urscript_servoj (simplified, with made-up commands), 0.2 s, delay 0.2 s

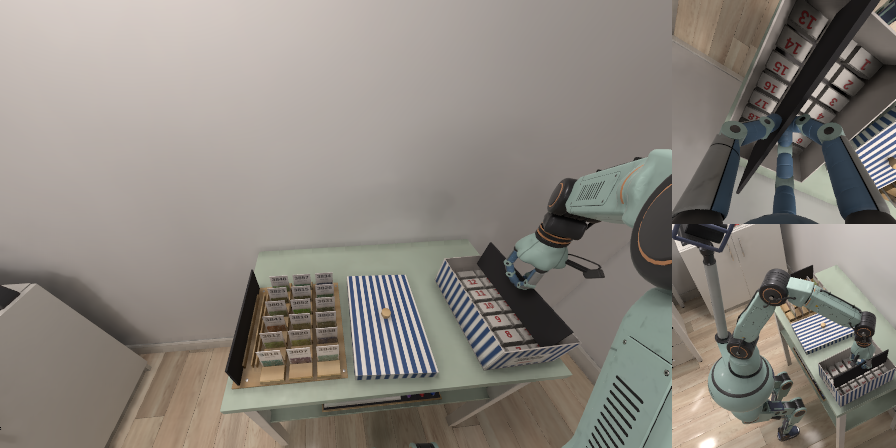R joints 37 17 95 4 58 -132, 380 -305 133, -1 -5 -100, -4 100 -5, 1, tips 0 -11 147, 6 5 145, -5 4 146. Torso joints 189. Base. Camera 62 203 622, 77 -6 -64, -8 -100 0
servoj([0.6536, 0.2974, 1.6634, 0.0768, 1.0110, -2.2981])
rq_move(252)
set_thumb([0.000, -0.011, 0.147])
set_index([0.006, 0.005, 0.145])
set_middle([-0.005, 0.004, 0.146])
set_torso([0.189])
set_base([0.000, 0.000, 0.0000])

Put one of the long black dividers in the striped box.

servoj([0.6408, 0.3460, 1.6734, 0.0657, 0.9689, -2.2832])
rq_move(255)
set_thumb([0.000, 0.000, 0.140])
set_index([-0.005, -0.003, 0.138])
set_middle([0.007, -0.005, 0.137])
set_base([0.000, 0.000, 0.0001])
